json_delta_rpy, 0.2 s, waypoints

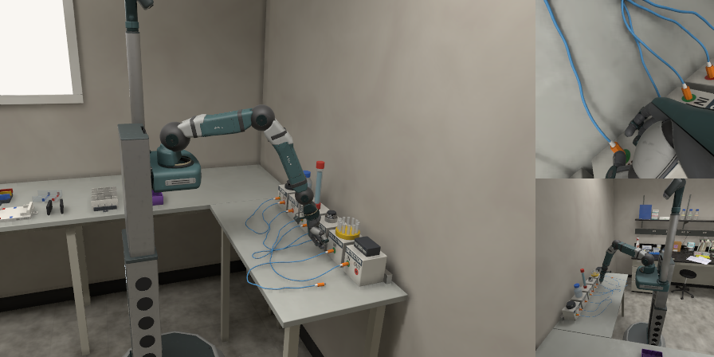R 616 -262 64, 38 -71 -59, 15 68 -72, 15, tips 17 25 106, 17 68 107, 6 44 74. Camera -189 -1581 897, 35 87 -34, 93 -36 4

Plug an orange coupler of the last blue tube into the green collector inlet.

{"arm": {"position": {"x": -12.1, "y": 1.5, "z": 9.5}, "rotation": {"roll": 7.6, "pitch": -1.8, "yaw": -17.5}, "thumb": {"thumb_x": 0.2, "thumb_y": -0.2, "thumb_z": 0.0}, "index": {"index_x": -0.4, "index_y": -0.4, "index_z": -0.2}, "middle": {"middle_x": 0.0, "middle_y": 0.1, "middle_z": 0.1}}}
